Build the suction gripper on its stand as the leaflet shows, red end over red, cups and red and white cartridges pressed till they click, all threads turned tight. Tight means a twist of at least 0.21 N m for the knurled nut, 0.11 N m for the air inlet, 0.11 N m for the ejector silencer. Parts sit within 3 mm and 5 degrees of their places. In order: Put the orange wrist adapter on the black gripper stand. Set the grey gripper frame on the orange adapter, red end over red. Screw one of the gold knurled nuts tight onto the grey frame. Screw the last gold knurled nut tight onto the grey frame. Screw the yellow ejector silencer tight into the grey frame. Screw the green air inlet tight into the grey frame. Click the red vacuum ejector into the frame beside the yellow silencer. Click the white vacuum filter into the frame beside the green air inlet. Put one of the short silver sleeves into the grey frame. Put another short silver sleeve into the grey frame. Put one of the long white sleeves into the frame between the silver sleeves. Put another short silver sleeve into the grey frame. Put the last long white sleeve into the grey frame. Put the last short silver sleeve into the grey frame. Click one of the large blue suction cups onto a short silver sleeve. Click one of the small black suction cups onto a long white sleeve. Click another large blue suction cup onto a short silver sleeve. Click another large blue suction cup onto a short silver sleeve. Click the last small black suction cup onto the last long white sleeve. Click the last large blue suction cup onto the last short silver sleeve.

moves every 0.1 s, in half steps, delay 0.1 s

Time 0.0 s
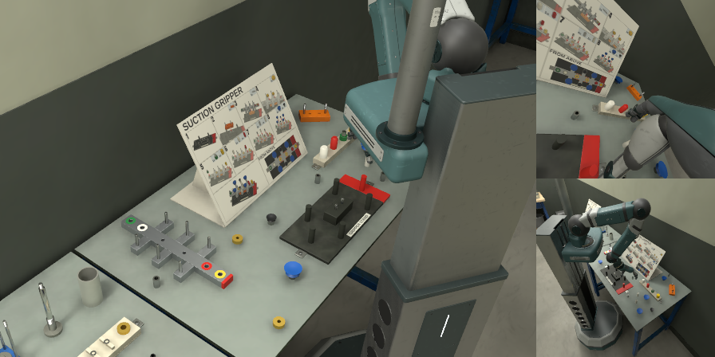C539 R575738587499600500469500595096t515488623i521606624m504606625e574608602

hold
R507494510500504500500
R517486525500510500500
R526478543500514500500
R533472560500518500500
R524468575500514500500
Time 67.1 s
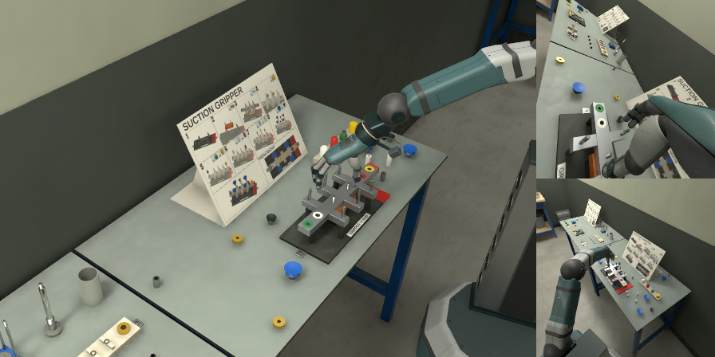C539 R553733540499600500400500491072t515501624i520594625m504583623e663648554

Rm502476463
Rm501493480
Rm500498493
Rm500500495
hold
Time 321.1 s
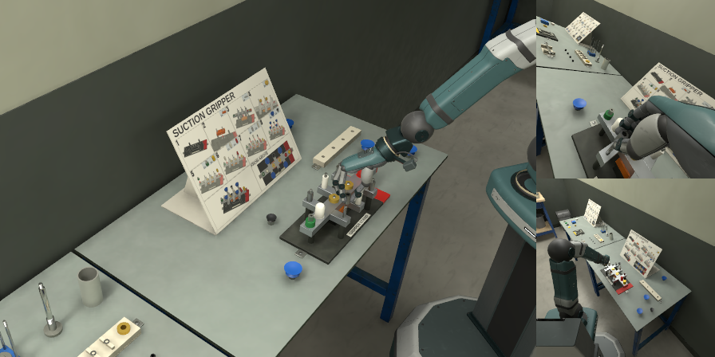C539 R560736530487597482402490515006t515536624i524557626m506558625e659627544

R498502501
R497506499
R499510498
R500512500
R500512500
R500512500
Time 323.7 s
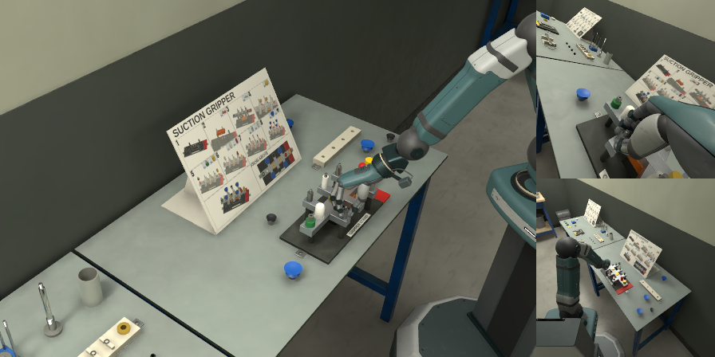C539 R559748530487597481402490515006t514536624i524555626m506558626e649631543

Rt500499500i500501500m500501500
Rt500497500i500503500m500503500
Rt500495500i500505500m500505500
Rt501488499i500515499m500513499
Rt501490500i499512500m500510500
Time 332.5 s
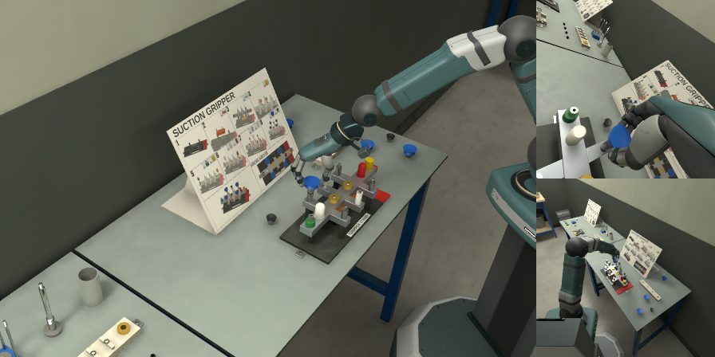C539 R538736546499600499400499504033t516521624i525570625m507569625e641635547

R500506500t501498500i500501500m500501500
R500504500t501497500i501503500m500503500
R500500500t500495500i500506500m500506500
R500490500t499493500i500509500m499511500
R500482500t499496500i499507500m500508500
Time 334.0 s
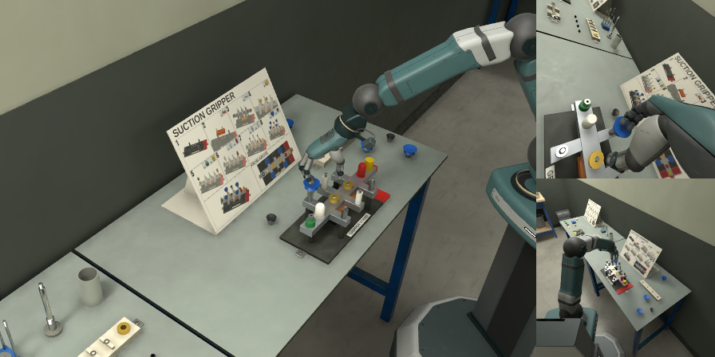C539 R545733545514599499401514503050t515514624i524579625m507579625e643634547

Rm500501501
R504520499m500502501
R504500499
R504480499m500503501
R500480500i500501501
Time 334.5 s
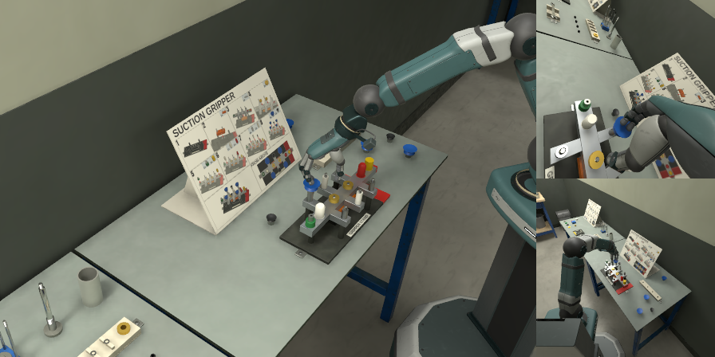C539 R546733545514599499401514503050t515514624i524580625m506580625e644634547

R500488500m499500500
Ri500499500m500499500
hold
R498496501t500498500i500501500m500501500
R490484499i500502500
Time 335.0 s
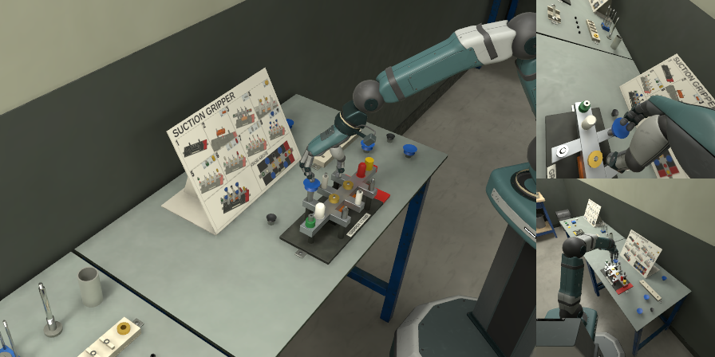C539 R546731545515599499401515502050t515514624i524579626m506580626e644633547

R476476499
R451488499499498503500m500501500
R426506497501498504500
R408516496501498504500
R403522495499500506500
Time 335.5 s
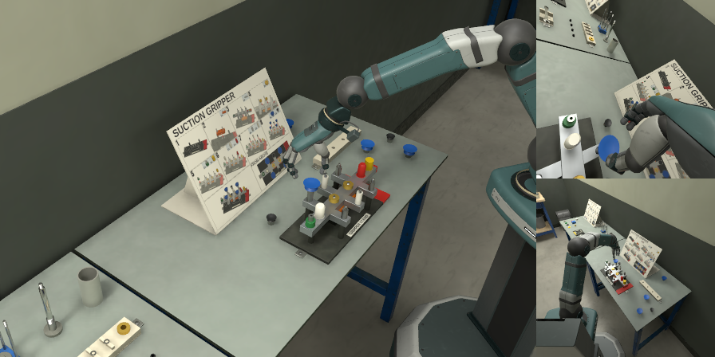C539 R533728545514599500401514502054t515512624i524581626m506581626e638637547

R413536496499500506500
R430556496
R457576497501498504500
R480588499
R493580500
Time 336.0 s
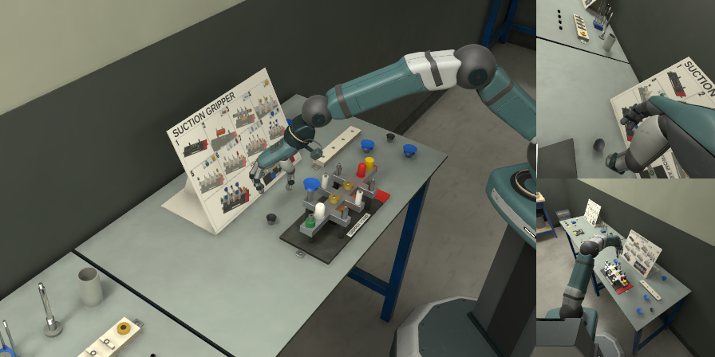C539 R514743544511599500401511501054t515512624i524581626m506581626e620653546

R497564499
R500546500
R502528499
R500514500
R500504500
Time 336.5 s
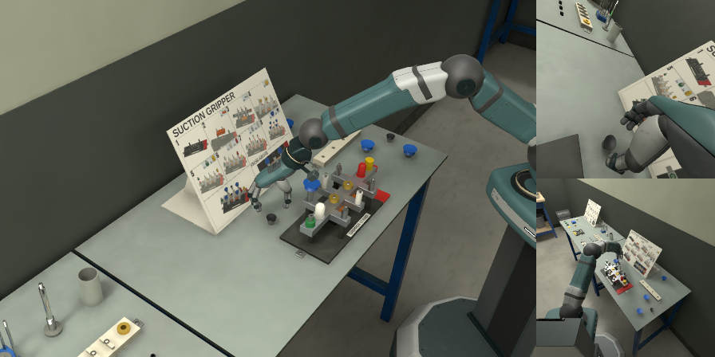C539 R514757544511599500401511501054t515512624i524581626m506581626e615659547

hold
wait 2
R500502500t500501500i500499500m500499500
R500512500t500505500i500495500m500495500
R500526500
R500534500t500505500i500495500m500495500
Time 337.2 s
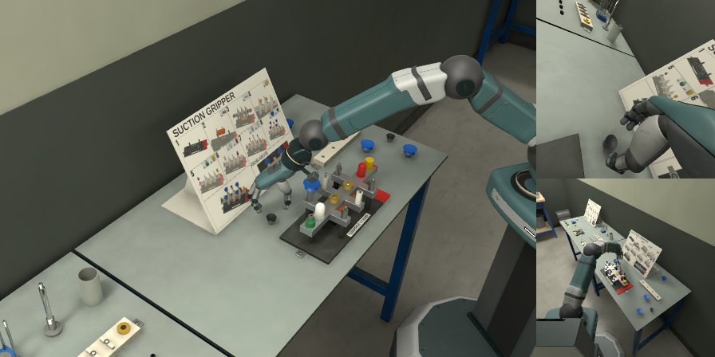C539 R514758544510599500401510501052t515513624i524580626m506580626e614660546

R502536499t500504500i500494500m500495500
R502532499t500504500i500494500m500495500
R500526500t500504500i500494500m500495500
R500518500t500504500i500494500m500495500
R500510500t500504500i500494500m500495500
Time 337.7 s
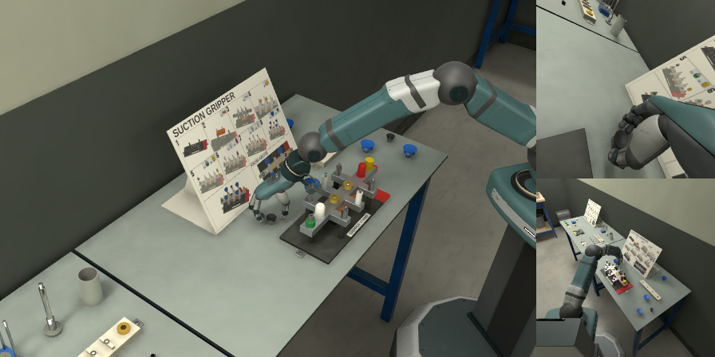C539 R514767544511599500401511501036t515520625i524571626m506572626e611664546

Rt500505500i500494500m500495500
R500502500t500505500i500494500m500495500
Rt500505500i500494500m500495500
Rt500505500i500494500m500495500
Rt500505500i500494500m500495500
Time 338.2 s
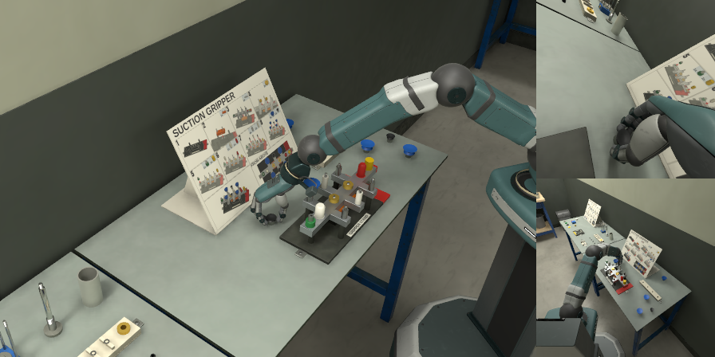C539 R514768544510599500401510501022t515526625i524562626m506565626e611665546

Rt500505500i500493500m500494500
Rt500500499i500498500m500494500
Rt500504499i499497499m500498499
Rt501511497i499495498m500497498
Rt501518495i498492497m500495497
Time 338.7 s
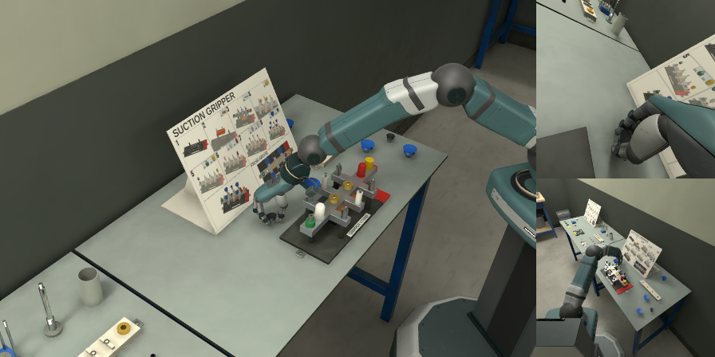C539 R514768544510599500401510501013t515529624i524556626m506558626e611665546

R500496500t501513496i499494497m500496497
R500480500t501513496i498492497m500494497
R501462502
R503444501
R504432502t501513496m500493497
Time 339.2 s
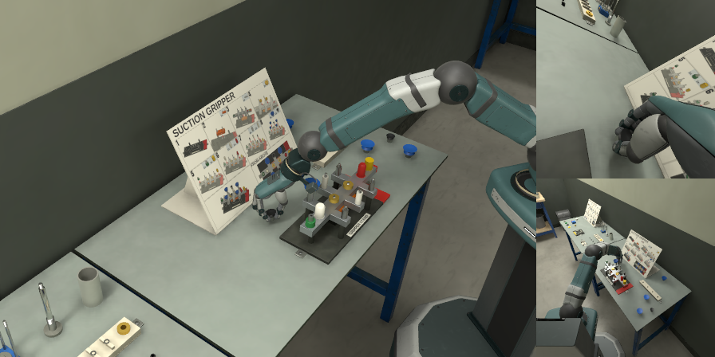C539 R514764544510599500401510501009t515533624i524555625m506559625e612662546

R507418503
R513410506500502500500t501514496i498492497
R524412511499502503500
R534416516501502504500t502515495i498491497m499492497
R549426523501502504500t502517495
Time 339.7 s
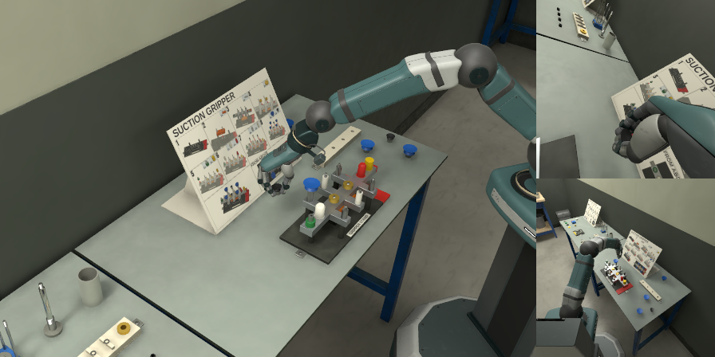C539 R517742545509600500400509502009t515533624i523555625m507558625e622651547

R560438529502502503500i498490496
R571452534502504506500
R578468537502504506500t502517494
R579490536503504505500
R574510535503506505500
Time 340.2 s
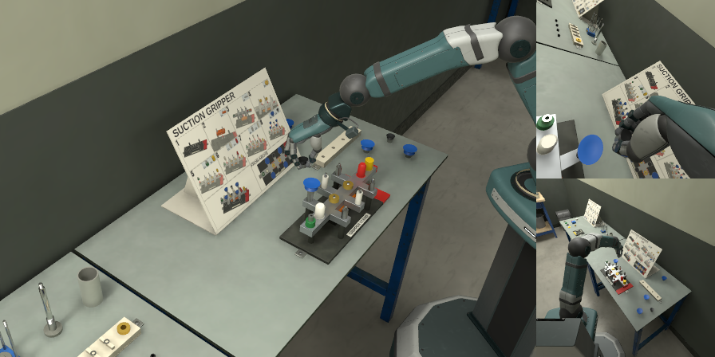C539 R534726553503600501400503505008t515533624i524555625m506558625e641635549

R559526530501506504500
R543532522502504503500
R522530512
R509524506
R502514503
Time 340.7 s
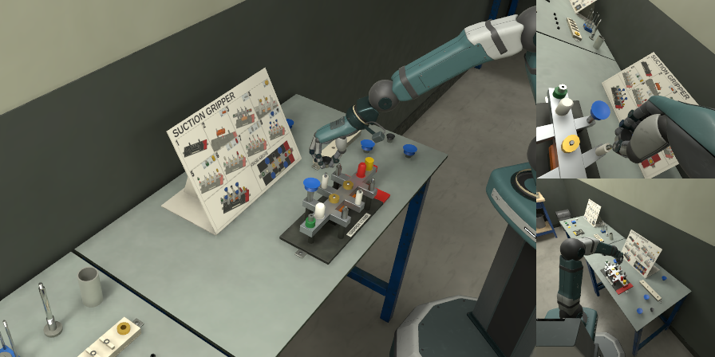C539 R548732559498600503400498508008t515533624i524555625m506558625e650631550

hold
R500500500
hold
hold
R500504500
R502510499
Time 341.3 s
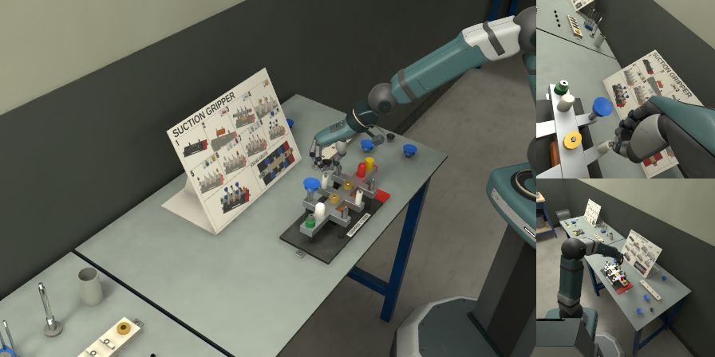C539 R548734560499600503400498509008t515533624i524555625m506558625e649631550

R501512497
R499510498
R500510500
R500512500
R500512500
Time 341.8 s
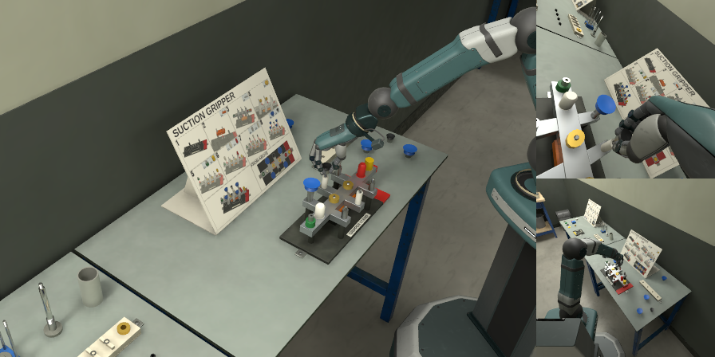C539 R548737559499600503400498508008t515533624i524555625m506558625e648632550

R500512500
R500512500
R500510500
R500510500
R500512500
